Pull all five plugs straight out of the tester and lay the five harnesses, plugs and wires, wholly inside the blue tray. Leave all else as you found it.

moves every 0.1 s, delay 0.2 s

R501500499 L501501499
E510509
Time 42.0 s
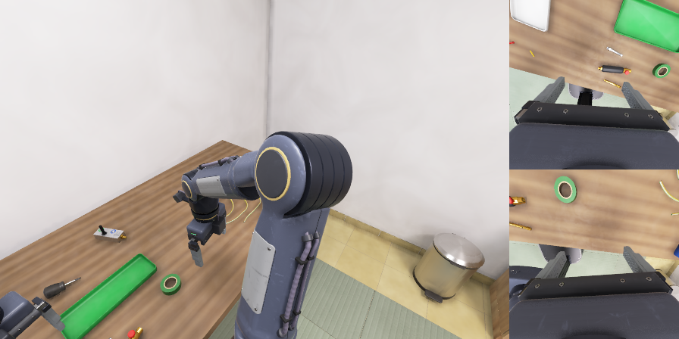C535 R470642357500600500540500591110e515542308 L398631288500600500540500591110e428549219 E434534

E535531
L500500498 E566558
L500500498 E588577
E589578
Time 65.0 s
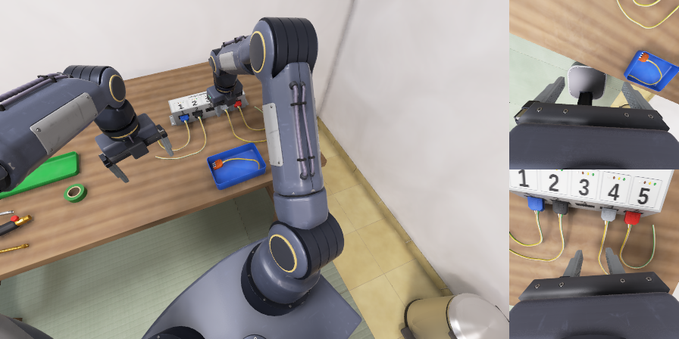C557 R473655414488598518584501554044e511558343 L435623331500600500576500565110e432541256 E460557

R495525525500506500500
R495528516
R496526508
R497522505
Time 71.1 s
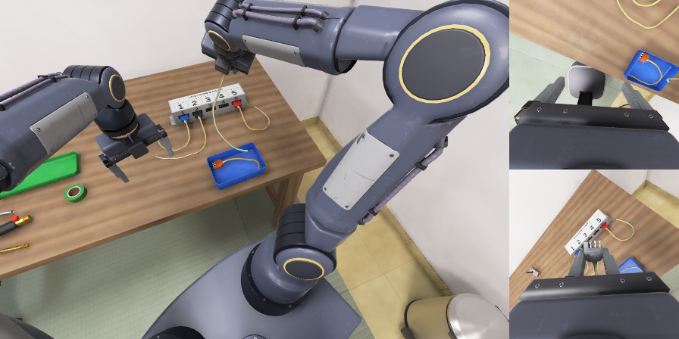C557 R483595391487577563591534477032e546535300 L434623331500600500576500565110e431541256 E460557

hold
hold
hold
hold
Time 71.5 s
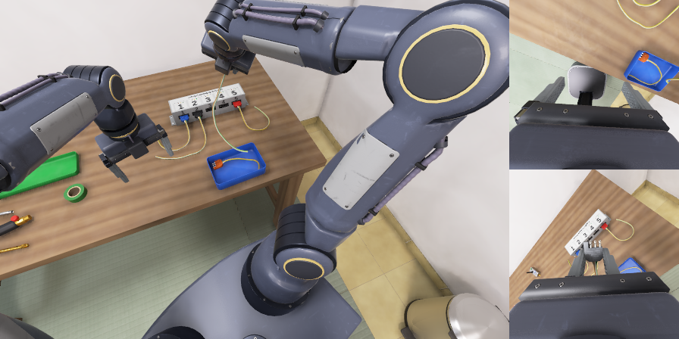C557 R483595391487577563591534477032e546535300 L434623331500600500576500565110e431541256 E460557

hold
hold
hold
hold
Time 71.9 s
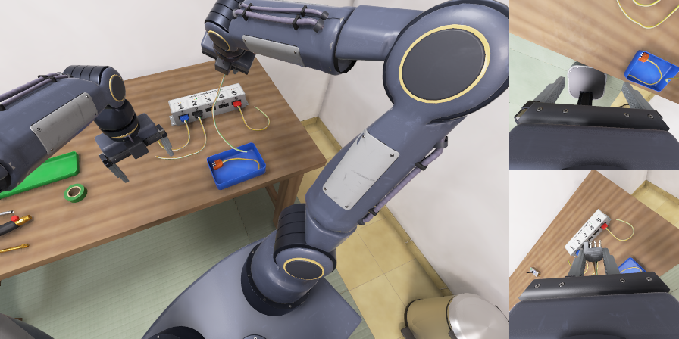C557 R483595391487577563591534477032e546535300 L434623331500600500576500565110e431541256 E460557

hold
hold
hold
hold
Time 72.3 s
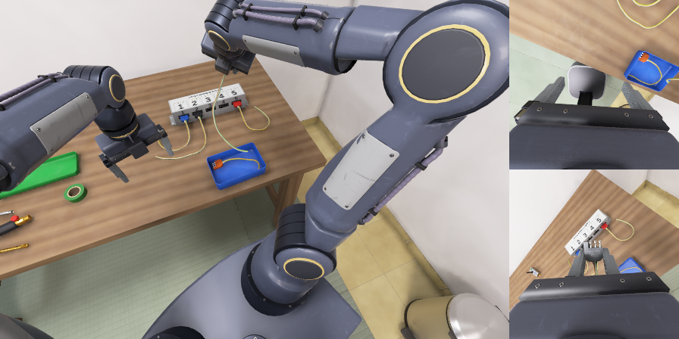C557 R483595391487577563591534477032e546535300 L434623331500600500576500565110e431541256 E460557

R506514501
R512528503
R516535504499501500500
R515537503
R513540497496503499500
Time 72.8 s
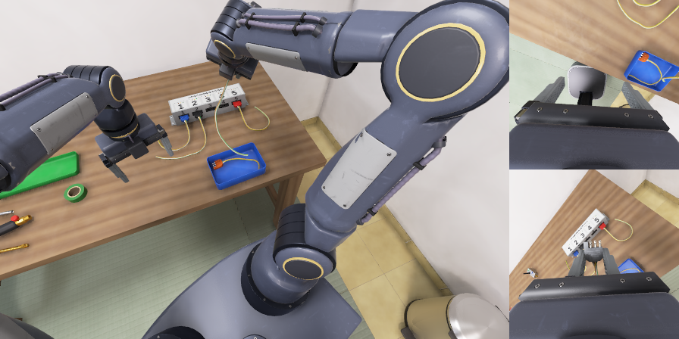C557 R486601392487577563591534477032e546534301 L434623331500600500576500565110e431541256 E460557

R511542491493505499500
R508543485490506499500
R508544481488507498500
R507543481488508498500
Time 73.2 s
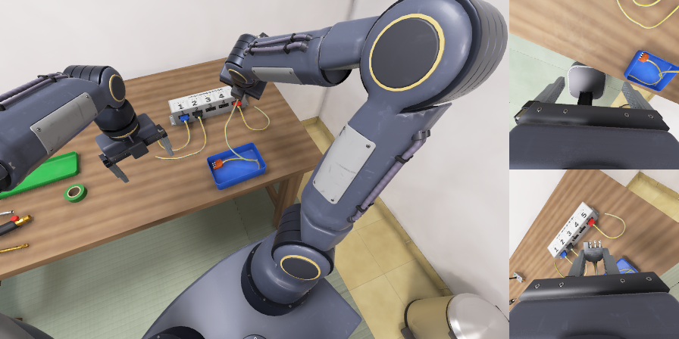C557 R491617391490581558590532471032e540534303 L434623331500600500576500565110e431541256 E460557

R506544480487508498500
R506544480487508497500
R506542481488508497500
R505541482490508497500
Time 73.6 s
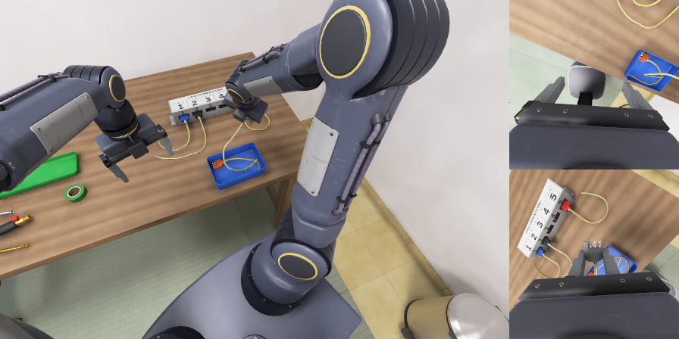C557 R494637384499590543587522456032e529534309 L434623331500600500576500565110e431541256 E460557

R504540483491508497500
R500536487494507499500
R498532490496507500500
R496529493498506500500
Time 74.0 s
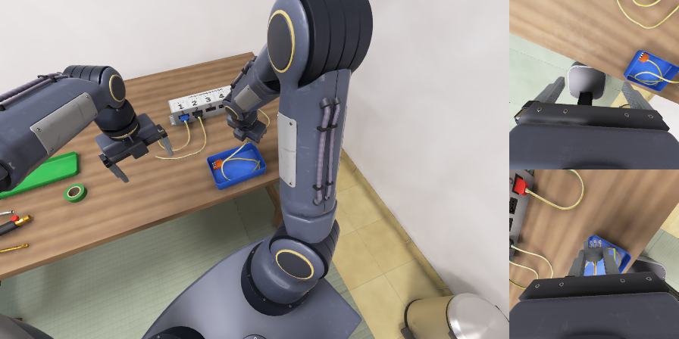C557 R497655376508596528581510443032e516538317 L434623331500600500576500565110e432541256 E460557

R495526494500505500500
R495525495500505500500
R496522495500505501512
R498514497
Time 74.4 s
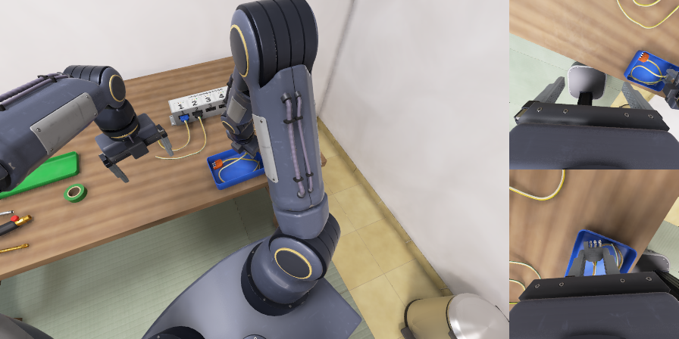C557 R495669373511597523575508434032e502545325 L434623331500600500576500565110e432541256 E460557

hold
R500500498
hold
hold
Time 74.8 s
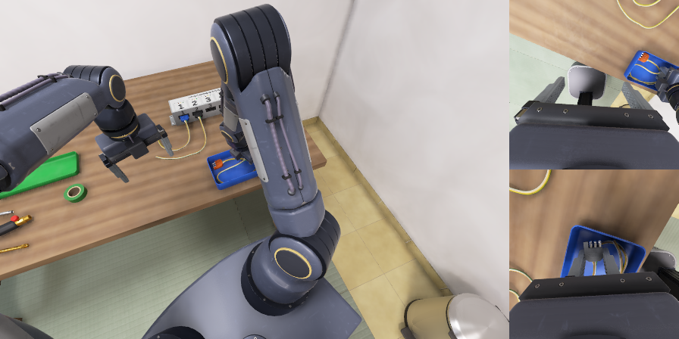C557 R494674372511597523572508432036e499547327 L435623331500600500576500565110e432541256 E460557

hold
hold
hold
hold
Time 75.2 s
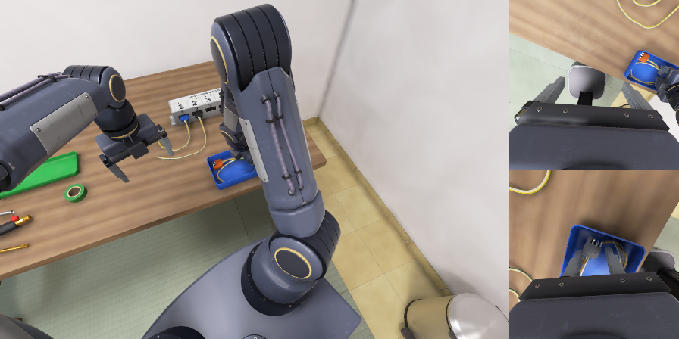C557 R494674372511597523573508432044e499547326 L434623331500600500576500565110e432541256 E460557

R499501500
hold
hold
R500500499
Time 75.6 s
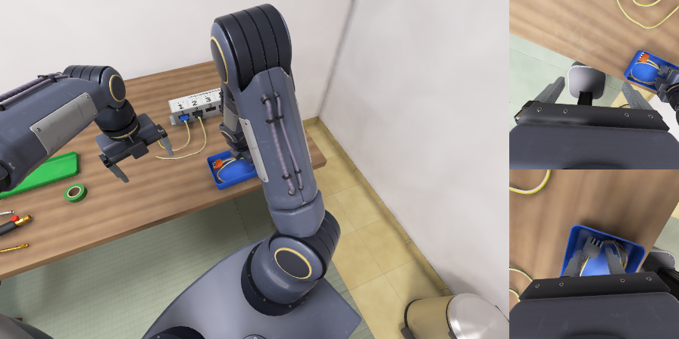C557 R494674372511597523573508432044e499547327 L434623331500600500576500565110e432541256 E460557

hold
R500497499
R500483499500497500500
R500468499500494499500
R499463500500488498500
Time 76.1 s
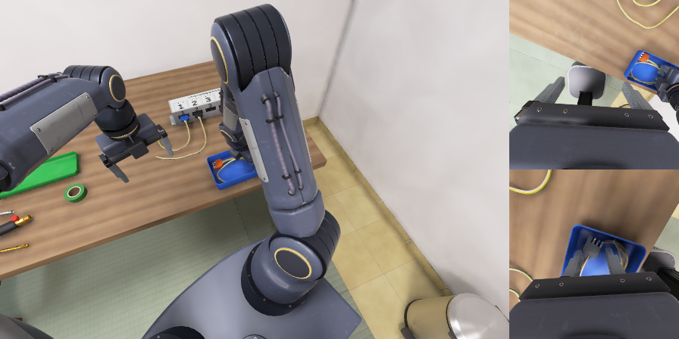C557 R494673373511597523573508432044e499547326 L435623331500600500576500565110e432541256 E460557

R496467503500484498500
R488476510499481498500
R480486517499481498500
R474493523499481498500
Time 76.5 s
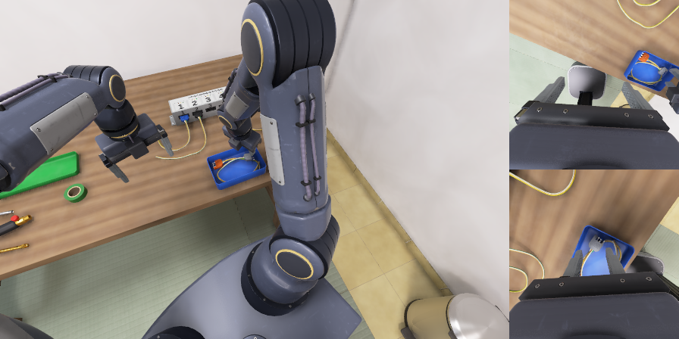C557 R493659373508597524583507444044e511539319 L434623331500600500576500565110e432541256 E460557

R470497527500481499500
R467499529500481499500
R466500530499481499500
R467501529499482499500
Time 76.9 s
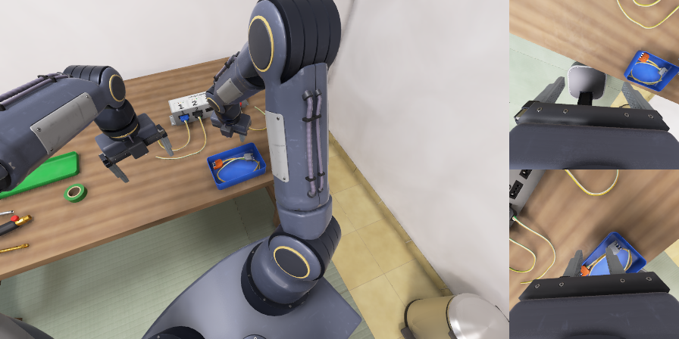C557 R483655383504597524595504470044e512542324 L434623331500600500576500565110e432541256 E460557

R467500530500481499500
R467500529500481499500
R467500529499481499500
R467501529499482500500
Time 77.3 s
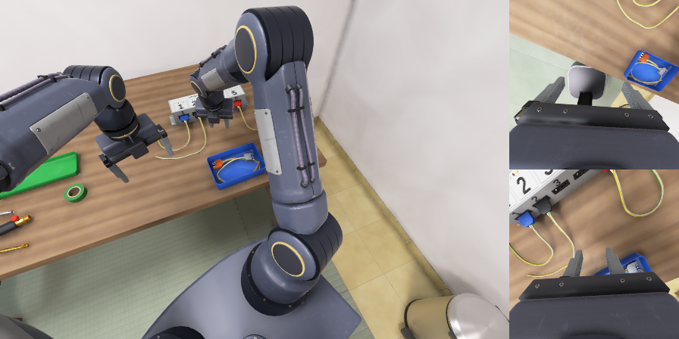C557 R468655396499597523600501498044e506550334 L435623331500600500576500565110e432541256 E460557

R467502530499482500500
R471509529500484500500
R474517528500487500500
R483525522500493500500
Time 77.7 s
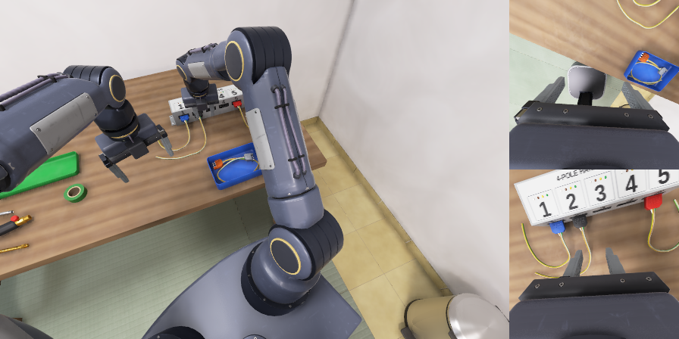C557 R454655410494598520597500526044e501562344 L435623331500600500576500565110e432541256 E460557

R490529516
R495527509
R498523505
R499514504501500500500
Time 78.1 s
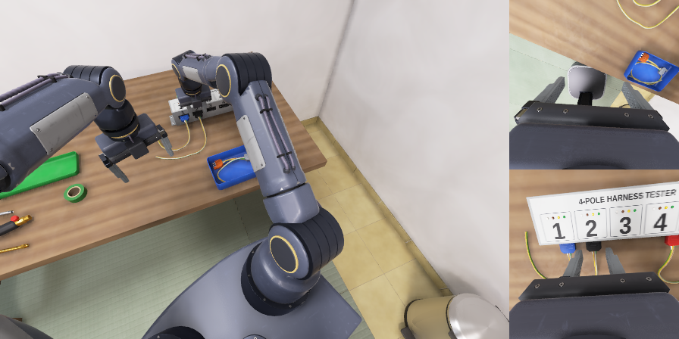C557 R446665420492598518593500538044e494578351 L435623331500600500576500565110e432541256 E460557

R498504504
hold
hold
hold
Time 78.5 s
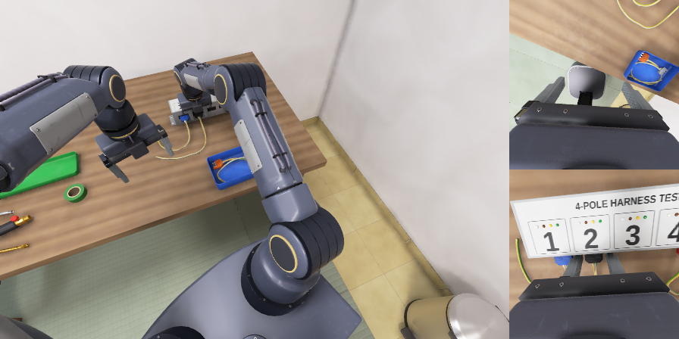C557 R445671422492598519593500538044e493583353 L435623331500600500576500565110e432541256 E460557

R500500500
R499500501500500500472
hold
hold
hold
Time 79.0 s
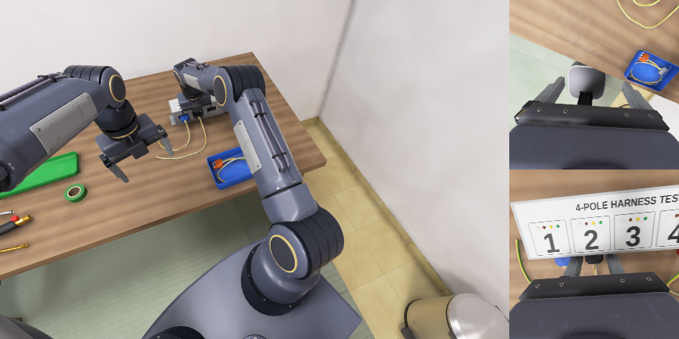C557 R444671423493598519593500537044e492584354 L435623331500600500576500565110e432541256 E460557

hold
hold
R501500498
R507500482
R514501465
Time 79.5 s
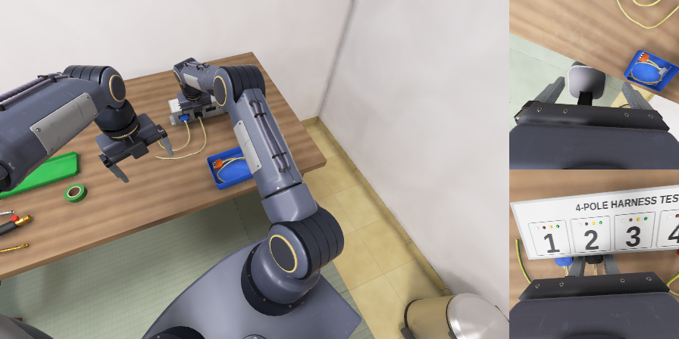C557 R444671423492598518593500537032e492584354 L435623331500600500576500565110e432541256 E460557

R517501455
R515498460
R508484479501497500500
R506471486503494501500
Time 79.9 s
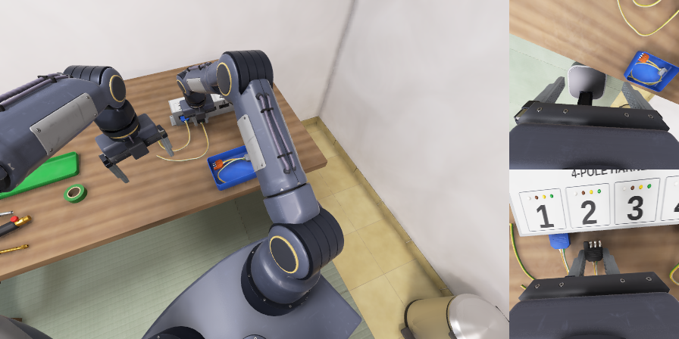C557 R449672412492598520593500538032e496573349 L435623330500600500576500565110e432541255 E460557

R504457491504492502500
R502450494505491502500
R502447497505491501500
R501446498505491501500
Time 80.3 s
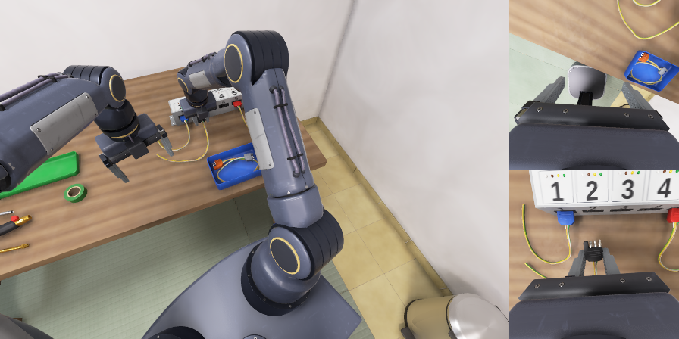C557 R451659406488597523589500545032e502561343 L435623331500600500576500565110e432541256 E460557

R501447498506490501500
R501445497506490501500
R501445497506490501500
R501447497506490501500
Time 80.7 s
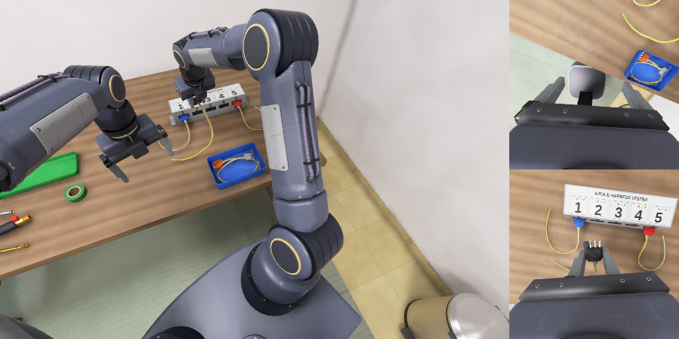C557 R452636406483594529582498557032e511550335 L435623331500600500576500565110e432541256 E460557

R502446496507490500500
R505448493508489500500
R509457487509487500500
R513467481510486500500
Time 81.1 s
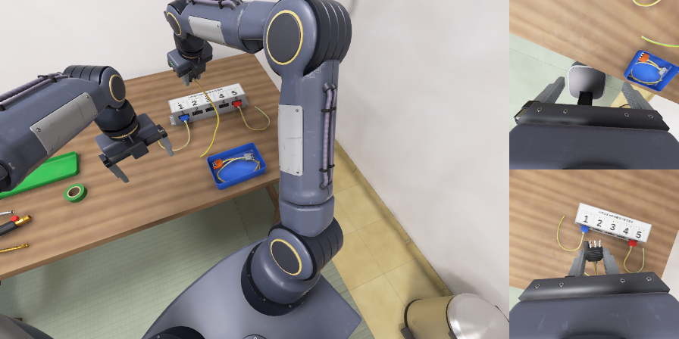C557 R453613405477591535573492568032e519544328 L435623331500600500576500565110e432541256 E460557

R516479476510485499500
R519489473511485498500
R520497471511486498500
R520500469510486498500
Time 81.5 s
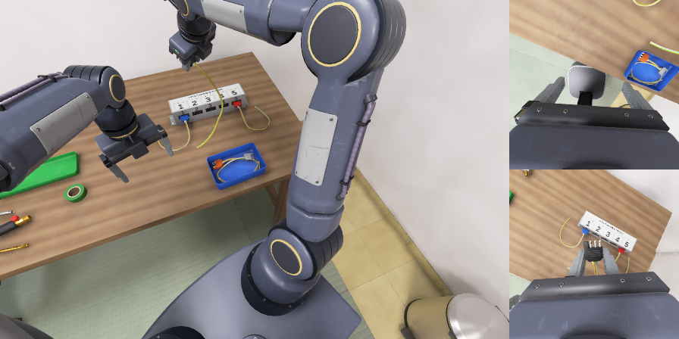C557 R458597398469585542557481580032e531538317 L435623331500600500576500565110e432541256 E460557

R519502471510488498500
R516503477508490498500
R509502486504494498500
R503501494
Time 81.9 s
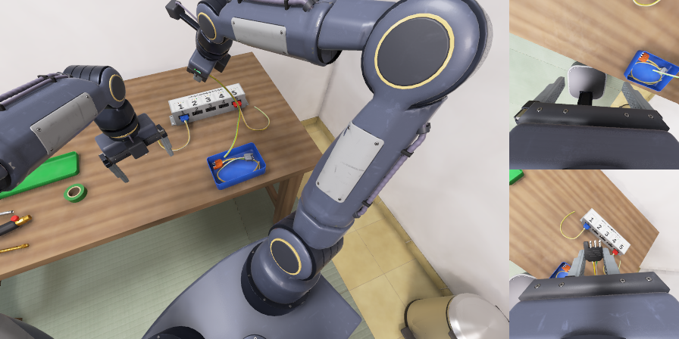C557 R467597385462578549538465586032e546535302 L434623331500600500576500565110e431541256 E460557

R500501498500500500500
hold
hold
hold
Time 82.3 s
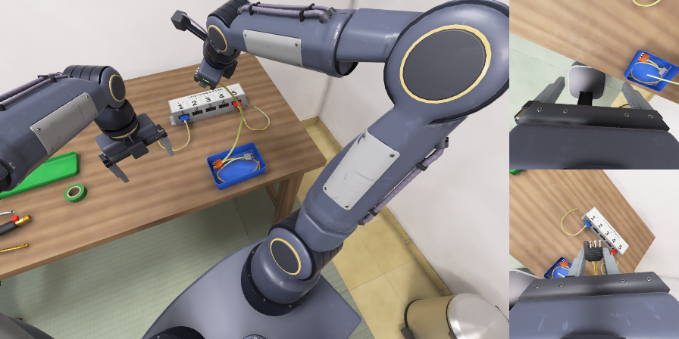C557 R469597382461578549534463586032e547535300 L434623331500600500576500565110e431541256 E460557

hold
hold
hold
hold
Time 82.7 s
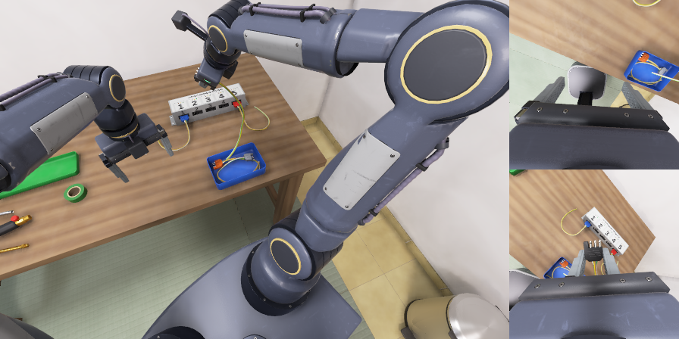C557 R469597382461578549534463586032e547535300 L434623331500600500576500565110e431541256 E460557

hold
hold
hold
hold
